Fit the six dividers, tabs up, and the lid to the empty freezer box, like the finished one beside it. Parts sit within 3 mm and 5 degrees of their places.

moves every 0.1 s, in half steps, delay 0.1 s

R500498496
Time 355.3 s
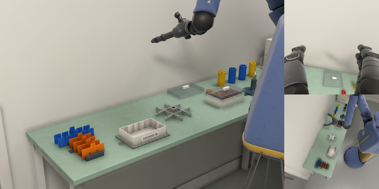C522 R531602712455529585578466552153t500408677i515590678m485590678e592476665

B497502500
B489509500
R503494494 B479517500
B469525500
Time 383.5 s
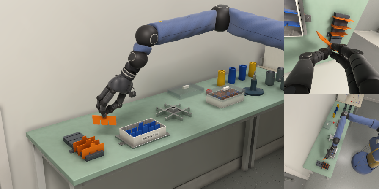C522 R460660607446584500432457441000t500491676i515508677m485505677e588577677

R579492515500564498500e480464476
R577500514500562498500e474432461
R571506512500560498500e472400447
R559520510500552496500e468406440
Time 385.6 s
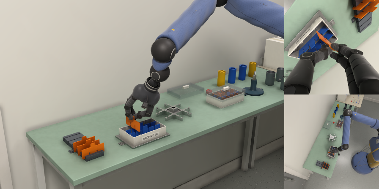C522 R489668613461585536410456506000t500492676i515508678m485505677e579547659

R498508500489500493500
R498508500
R500508498496500498500
R498504500e502504504
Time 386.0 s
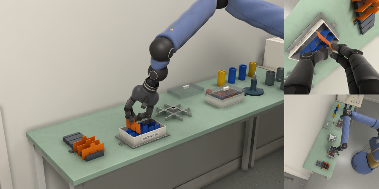C522 R488671613464588532409459508000t500491676i515507678m485505677e581550662

R496502504
R500502500506498505500
R505506494509498507500
R505510490507500507500
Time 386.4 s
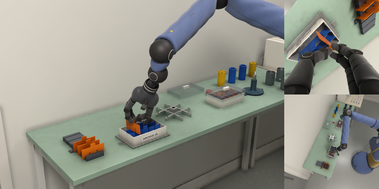C522 R488672614462586533410458507000t500491676i515507678m485505677e580550661

R505514490506500505500
R503520492
R503524494
R502524498
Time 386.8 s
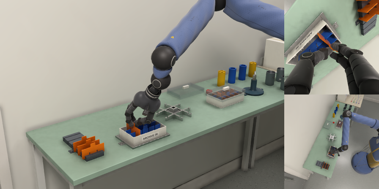C522 R489676612460584536411455505000t500491676i515507678m485505677e578552659

R502522498
R500518498
R500512496e494510497
R500506496
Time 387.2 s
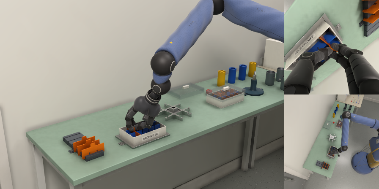C522 R489681613460584536411455505000t500491676i515507678m485505677e576556659

hold
hold
R502498498t500502499i500497499m500499499
R500496498t500499500i500499500m500499500
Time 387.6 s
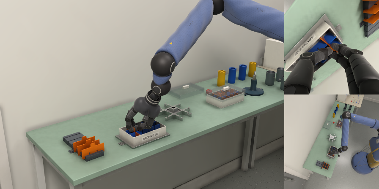C522 R489682613460584536411455505000t500492676i515507678m485505677e576556659

R500496498t500498500i500502500m500502500
R500496500t500497500i500503500m500503500
R500494500t500496500i500504500m500504500
R498490500t500493500i500507500m500508500
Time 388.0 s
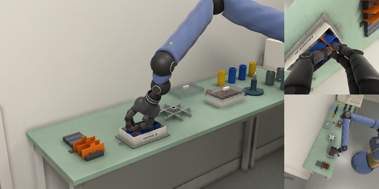C522 R488681613460584536411455505000t500489676i515510678m485507677e576556659

R500484500m500508501
R500476498
R500464498
R498454496
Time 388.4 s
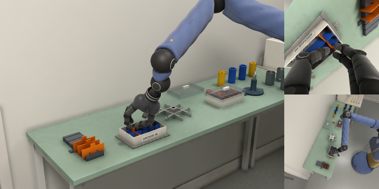C522 R488676613460584536411455505010t500483676i515516678m485515678e577553660

R489444493500488498500m500501500e519468506
R475438487500474496500
R456446481500458496500
R438464475501444494500e529502531
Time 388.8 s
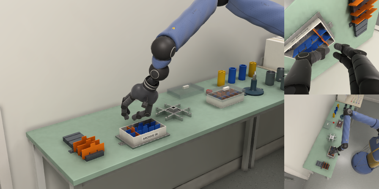C522 R484666611457585531410457493010t500483676i515516678m485515678e581547661

R429480472501436494500e521514528
R425490470499436494500e512524523
R425496470499436494500e504526517
R427500470498436496500e494522503
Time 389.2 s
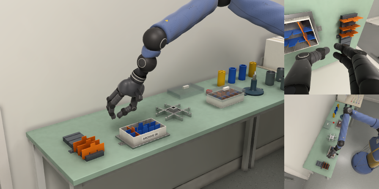C522 R468662605452587510420462453011t500483676i515516678m485516678e585548665

R425502470498434496500
R425504470498434496500
R425508470498436496500
R425514470499436494500e445524448
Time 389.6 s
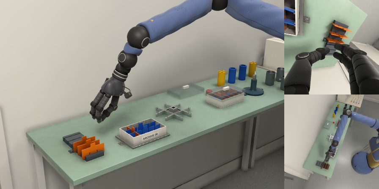C522 R452663599457589487450465421011t500483676i515516678m485516678e581552663

R429526470499438494500e435528433
R437538473500442496500e433538428
R460552482500460498500e449544446
R481554490500480500500
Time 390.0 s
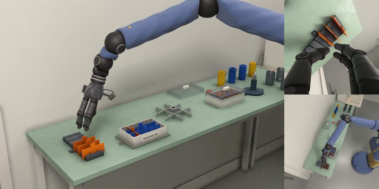C522 R437670593471591470488466407011t500483676i515516678m485516678e567557649

R496544496
R502528498
R502514496
R500502496
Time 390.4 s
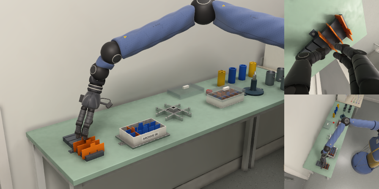C522 R436679593473591469493466406011t500483676i515516678m485516678e563564646

hold
hold
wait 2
R502498500
hold
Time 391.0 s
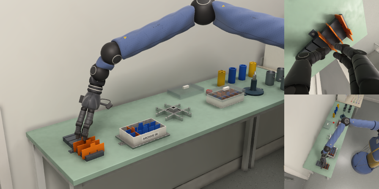C522 R436679593472591469493466406011t500483676i515516678m485516678e563564646

hold
hold
R500502496500498500500t500504501i500495500m500495500
R500504496
Rt500504500i500495500m500495500
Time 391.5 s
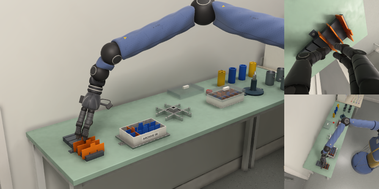C522 R436680593473591469493466406007t500485677i515514678m485514678e563564646

Rt500506500i500495500m500495500
Rt500501500i500499500m500499500
Rt500504499i500497499m500498499
Rt500506497i500495498m500495498
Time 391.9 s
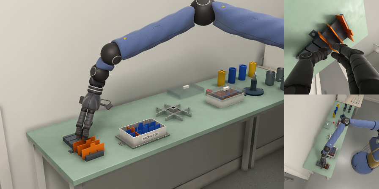C522 R436680593473591469493466406000t500489677i515510678m485509678e563564646

hold
R500490496
R500478498
R502462498500502500500
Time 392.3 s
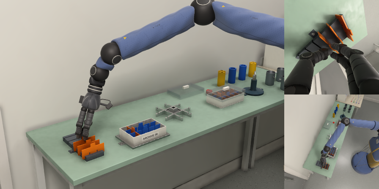C522 R436679593473591469493466406000t500492675i515508678m485506677e563564646

R510448501500506500500
R531440509500522500500t500503499e531466531
R554436522500538500500e551460554
R571446530500550500500e561468565
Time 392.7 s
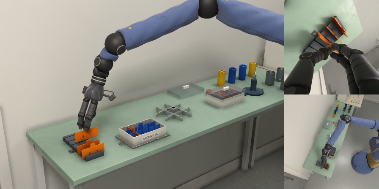C522 R440668595469591472482466408000t500492675i515508678m485506677e568558650

R579464533498556500500e561482565
R583478533498556500500e558486559
R585486533498556498500
R583486533500558498500
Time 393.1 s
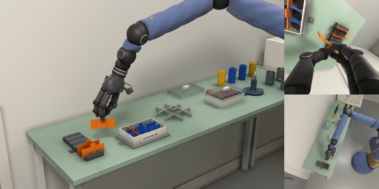C522 R458661603459590486447464423000t500492676i515508678m485506677e583551664

R583486535500558498500
R585486535500558498500e536482524
R585488533500558498500e529478515
R583488533500558498500e521480508
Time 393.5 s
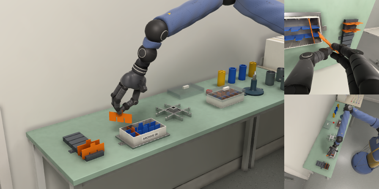C522 R479658612457590506417463459000t500492676i515508678m485506677e595546673

R581492533500558498500e517482506
R581502535500558498500i500496499e510486503
R575512532500554498500e502494500
R560528525500542498500i500496498e494508499
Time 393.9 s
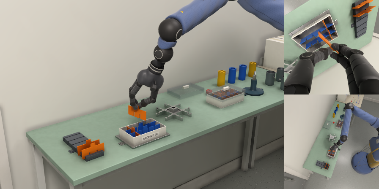C522 R495658620462590520407463493000t500492676i515508678m485506677e598543674

R539538514500526498500
R521538506500514496500i500496498
R508528501
R502514496
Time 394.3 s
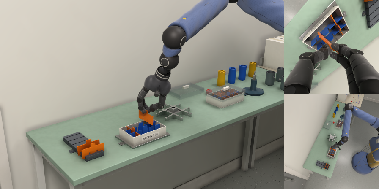C522 R502666623467591526407464509000t500492676i515508677m485506677e597546675

hold
hold
hold
hold
hold
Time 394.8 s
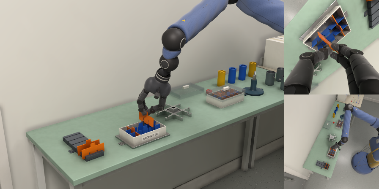C522 R502667623467591526407464509000t500492676i515508677m485506677e596547674

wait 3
R498506498496502496500
R496514500493504491500
R496514500
R498508500498500498500
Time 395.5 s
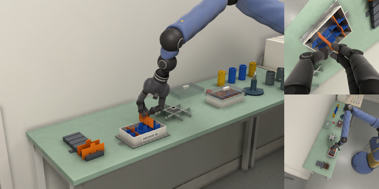C522 R502669623471593524406468512000t500492676i515508677m485506677e595548675

R500504500498500500500
R498504502500500502500
R498504500504500504500
R503506494508500505500
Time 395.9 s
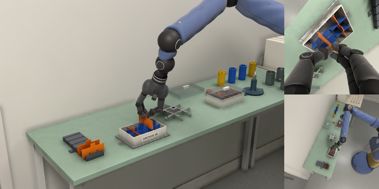C522 R501671624471593523406468512000t500492676i515508677m485506677e596550675

R505510490510500505500e485500488
R505514490508500505500e487504491
R505518494e490514497
R502524496e492522501
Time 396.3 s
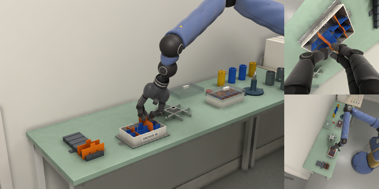C522 R502674623468591528407464510000t500492676i515508677m485506677e593550673

R500524496e494522503
R500522496e496520504
R500516498
R502514498
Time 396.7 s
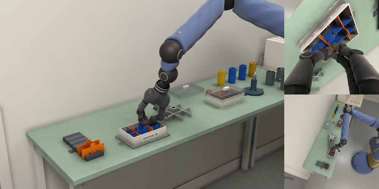C522 R502679623468591528407464510000t500492676i515508677m485506677e591553673

hold
hold
Ri500495498
hold
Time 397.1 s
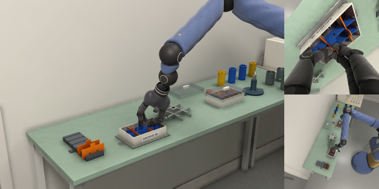C522 R502681623468591528407464510000t500492676i515508677m485506677e591555673

Rt500502499i500497499
R500496498t500501500i500499500m500499500
R500494498t500499500i500501500m500501500
R500494498t500498500i500502500m500502500
R500494498t500496500i500504500m500504500
R498494500t500495500i500505500m500505500
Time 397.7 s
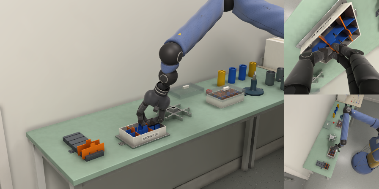C522 R502681623468591528407464510000t500490676i515509678m485507677e591555673

R498492500t500494500i500506500m500507501
R500486498i500504500m500506501
R502476498t500497501
R500464498
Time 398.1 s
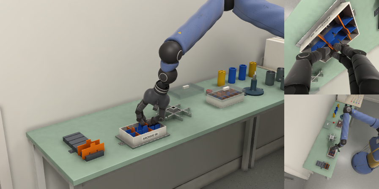C522 R501679623468591528407464510008t500484676i515515678m485514678e591554673

R498454496m500501500e510474499
R489442489500492500500e512468497
R476436481500482500500m500501500e514470500
R455446469500466500500e508484499
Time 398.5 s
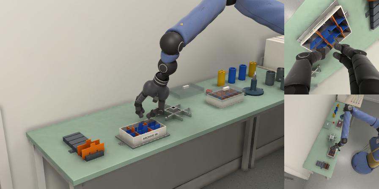C522 R499667622466590526407464504010t500483677i515515678m485515678e594546673

R438464459502450498500e502498500
R429482452502442500500e494512499
R425490450500442500500e490518501
R423496449500440500500e484524498
